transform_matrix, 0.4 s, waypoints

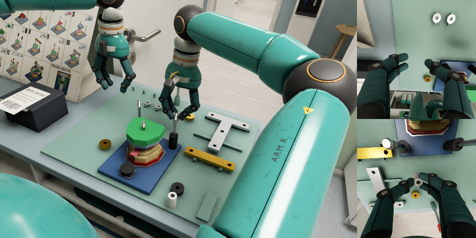R 534 -27 80, -2 3 -100, 0 100 3, 7, tips 0 -11 145, 12 12 146, -12 13 146. L 524 163 112, 0 1 -100, 0 -100 -1, 34, tips 0 26 145, 12 -25 146, -12 -25 147. Base. Camera 24 -224 467, 75 29 -60, 41 -91 8
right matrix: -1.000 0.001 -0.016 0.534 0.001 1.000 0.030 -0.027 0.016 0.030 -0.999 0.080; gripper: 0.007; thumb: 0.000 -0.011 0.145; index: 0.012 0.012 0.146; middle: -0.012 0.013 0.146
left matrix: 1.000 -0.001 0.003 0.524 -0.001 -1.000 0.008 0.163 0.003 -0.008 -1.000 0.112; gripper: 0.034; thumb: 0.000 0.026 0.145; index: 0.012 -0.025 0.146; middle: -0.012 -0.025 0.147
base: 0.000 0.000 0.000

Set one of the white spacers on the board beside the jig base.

right matrix: -1.000 0.003 -0.009 0.535 0.002 0.999 0.035 0.001 0.009 0.035 -0.999 0.053; gripper: 0.000; thumb: 0.000 -0.004 0.142; index: 0.012 0.007 0.144; middle: -0.012 0.007 0.144
left matrix: 1.000 0.000 0.001 0.524 0.000 -1.000 0.009 0.163 0.001 -0.009 -1.000 0.112; thumb: 0.000 0.025 0.145; index: 0.012 -0.024 0.146
base: -0.001 0.000 0.000
